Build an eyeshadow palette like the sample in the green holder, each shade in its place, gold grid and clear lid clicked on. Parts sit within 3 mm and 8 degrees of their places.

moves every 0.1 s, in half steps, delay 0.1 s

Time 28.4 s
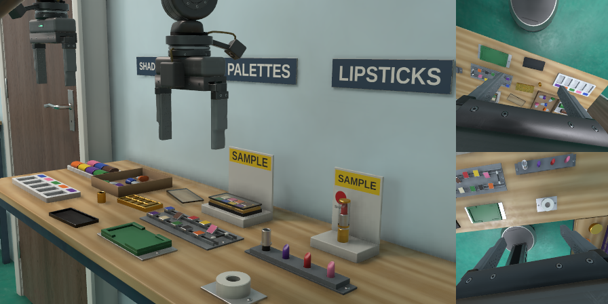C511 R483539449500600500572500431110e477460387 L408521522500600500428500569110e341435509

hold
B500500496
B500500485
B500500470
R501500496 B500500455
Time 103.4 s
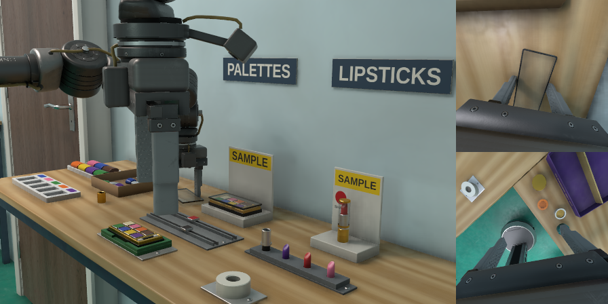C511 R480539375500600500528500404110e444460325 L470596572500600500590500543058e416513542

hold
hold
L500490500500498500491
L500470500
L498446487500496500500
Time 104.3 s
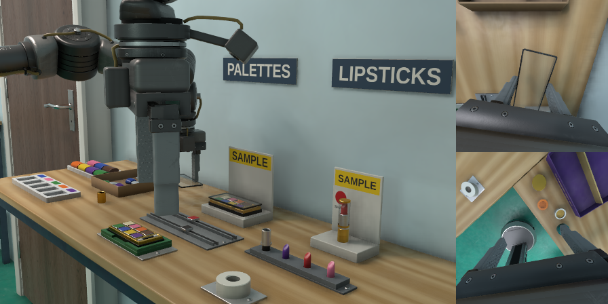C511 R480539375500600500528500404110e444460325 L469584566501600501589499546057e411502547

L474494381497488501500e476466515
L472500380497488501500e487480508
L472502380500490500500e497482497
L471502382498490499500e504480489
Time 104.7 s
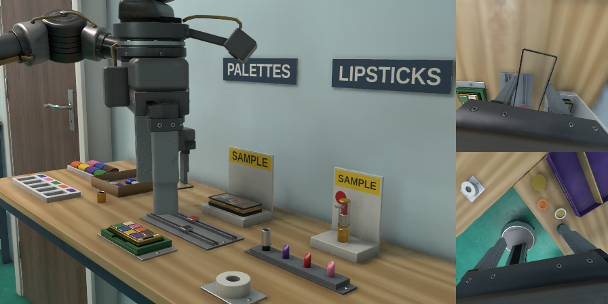C511 R480539375500600500528500404110e444460325 L464581544500600501585499553057e405495551

L472500380497490501500e514484479
L472500380497490501500e522492474
L472502380499490502500
L473502383499490502500e532488458
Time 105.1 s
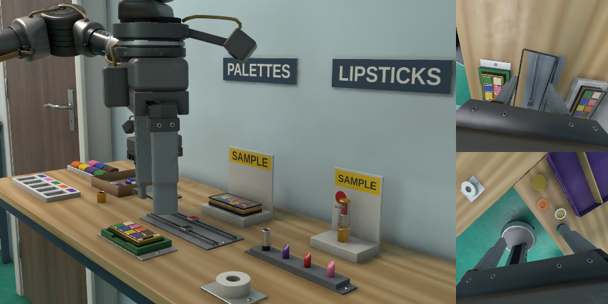C511 R480539375500600500528500404110e444460325 L458581520501600500581499559057e407492548

L473502383499490502500e535480449
L477514401500492500500e534490452
L485536433
L492542468
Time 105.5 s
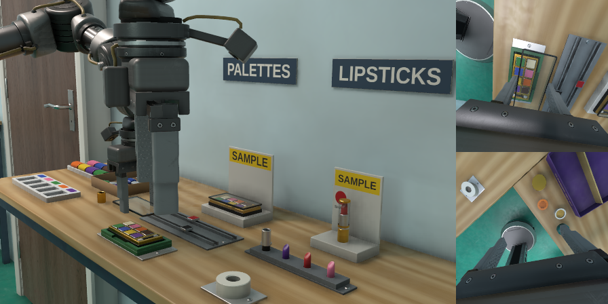C511 R480539375500600500528500404110e444460325 L453582498500600501577499564057e414489538

L497526490497500501500
hold
hold
hold
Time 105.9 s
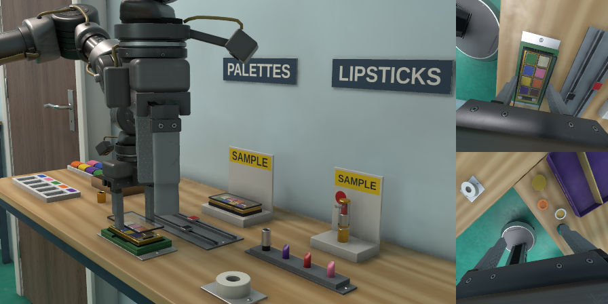C511 R480539375500600500528500404110e444460325 L452588494500600500577500564057e417493537

hold
hold
L500508500
L500516500
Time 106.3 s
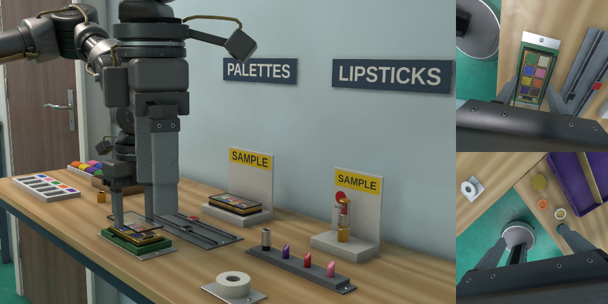C511 R480539375500600500528500404110e444460325 L452588494500600500577500564057e416493537

L500518500
L500514500
L500508500
hold
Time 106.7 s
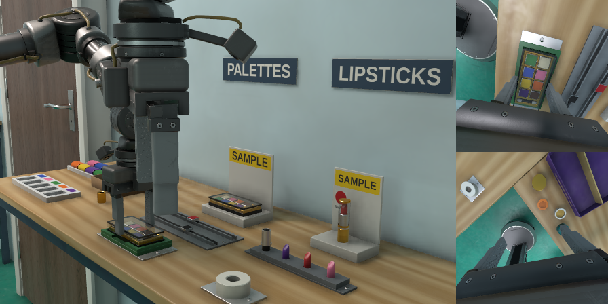C511 R480539375500600500528500404110e444460325 L452591494500600500577500564057e417495537

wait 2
L500508500
L500512500
L500518500
L500522500
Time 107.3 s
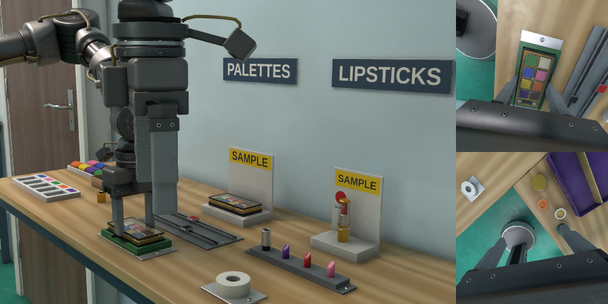C511 R480539375500600500528500404110e444460325 L452591494500600500577500564057e417496536

L499526502
L500526500
hold
hold
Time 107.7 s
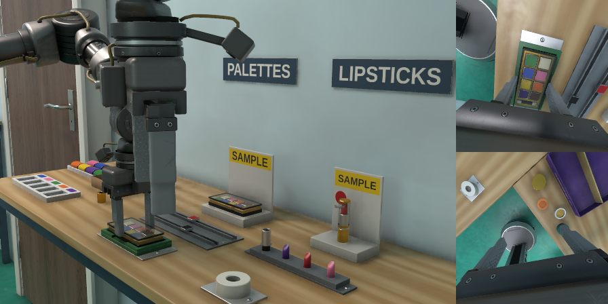C511 R479539375500600500528500404110e444460325 L452591494500600500577500564057e417496537

L500518500
L500510500
L500506500
L500504500
hold
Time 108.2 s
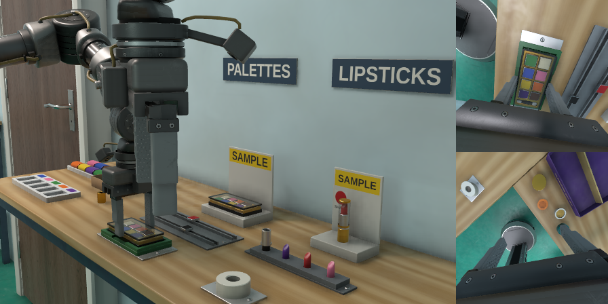C511 R480539375500600500528500404110e444460325 L452591494500600500577500564057e417496537

hold
L500500500
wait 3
L500500500500500500516
hold
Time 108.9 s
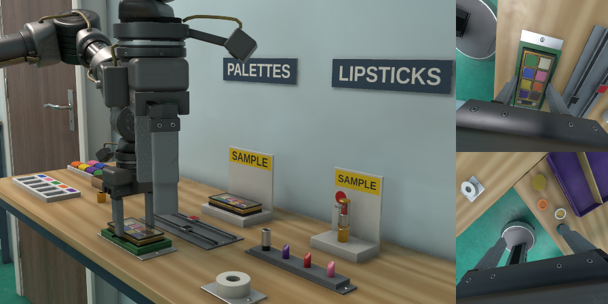C511 R480539375500600500528500404110e444460325 L452591494500600500577500564057e417496537

hold
hold
hold
L500486500
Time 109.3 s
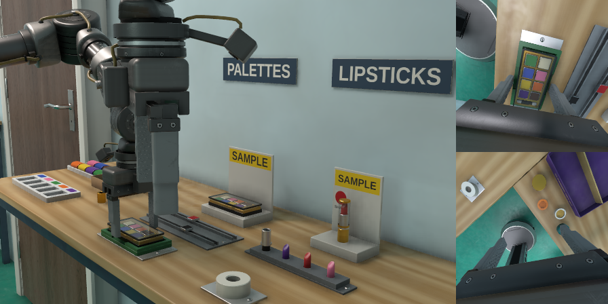C511 R480539375500600500528500404110e444460325 L452591494500600500577500564073e417496537

L497466501
L496436505
L491410507
L483394517e458420511
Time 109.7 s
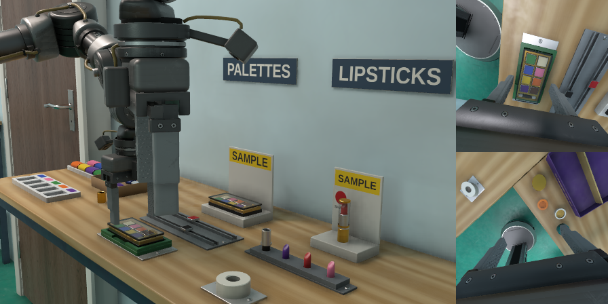C511 R480539375500600500528500404110e444460325 L452583495500600500577500564073e416492537

L475394529e445408513
L471408534e443422516
L473426529e452444517
L483456519
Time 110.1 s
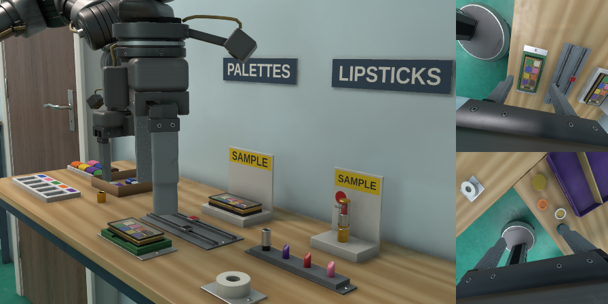C511 R480539375500600500528500404110e444460325 L447563500500600500577500564073e406476540

hold
L499498502
hold
hold
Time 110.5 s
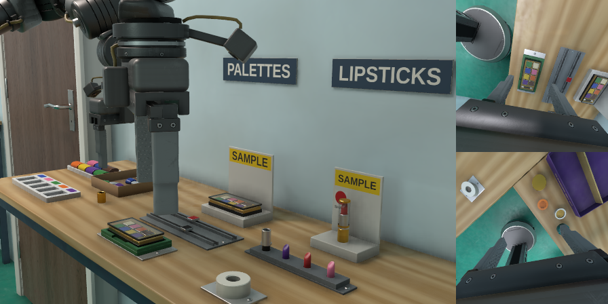C511 R480539375500600500528500404110e444460325 L446559502500600500577500564073e402472542

hold
hold
hold
hold
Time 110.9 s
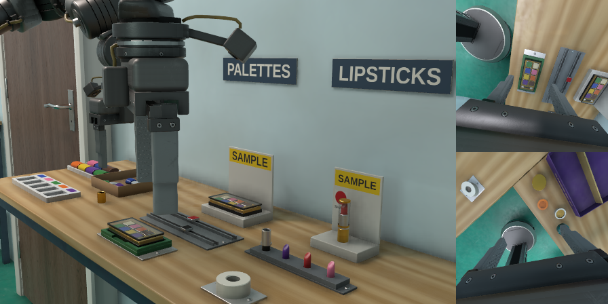C511 R480539375500600500528500404110e444460325 L446559502500600500577500564073e402472542

hold
hold
hold
hold
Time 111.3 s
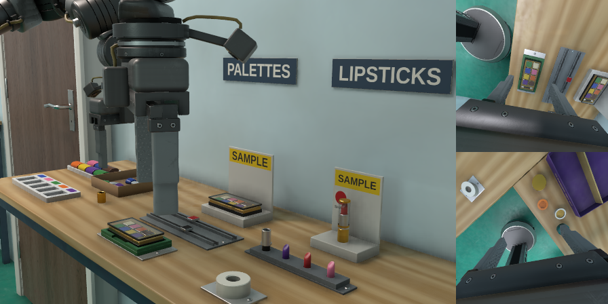C511 R480539375500600500528500404110e444460325 L446559502500600500577500564073e402472542

hold
hold
hold
hold
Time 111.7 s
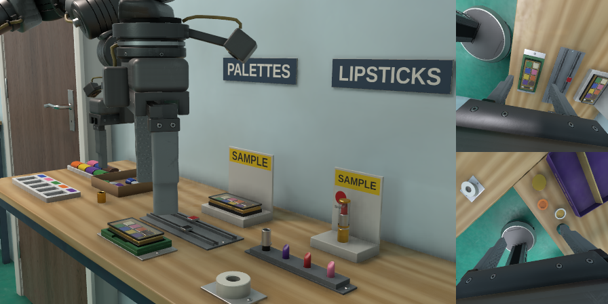C511 R480539375500600500528500404110e444460325 L446559502500600500577500564073e402472542

done
